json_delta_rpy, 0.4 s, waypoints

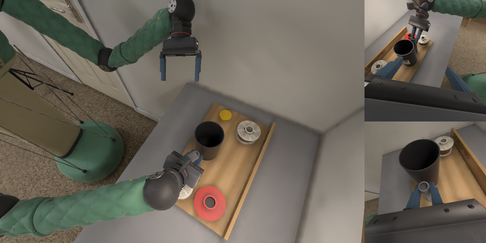R 973 -83 135, 25 70 -67, 94 -34 0, 24. L 867 128 277, 14 -77 -62, -98 -3 -18, 110. Camera 1010 -261 719, -18 45 -88, 96 26 -6

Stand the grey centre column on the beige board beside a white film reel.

{"right": {"position": {"x": -9.8, "y": -3.4, "z": 15.7}, "rotation": {"roll": -0.5, "pitch": 0.0, "yaw": -0.1}, "grip": 0.00}, "left": {"position": {"x": -0.1, "y": 0.3, "z": 0.0}, "rotation": {"roll": 0.0, "pitch": -0.1, "yaw": 0.0}}}
